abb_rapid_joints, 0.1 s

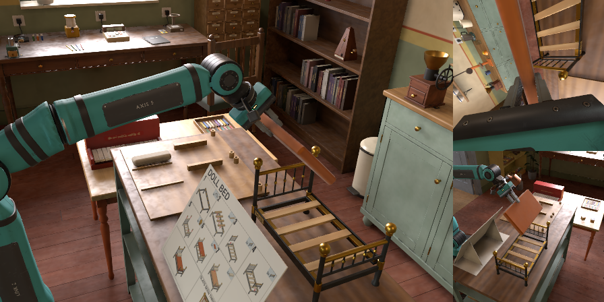R joints 7 -9 90 -1 56 -88, 693 -87 384, 68 -11 -72, -71 12 -69, 26. Base. Camera 13 -867 889, 49 72 -49, 83 -55 3
MoveAbsJ [7.4,-9.3,90.0,-1.4,55.6,-87.9], vmax, fine, tool0;
g_MoveTo 25.6;
Set_base [0.0,0.0,0.0];

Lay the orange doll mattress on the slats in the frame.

MoveAbsJ [13.3,-8.3,88.8,3.3,56.3,-95.0], vmax, fine, tool0;
g_MoveTo 15.8;
Set_base [0.0,0.1,0.0];
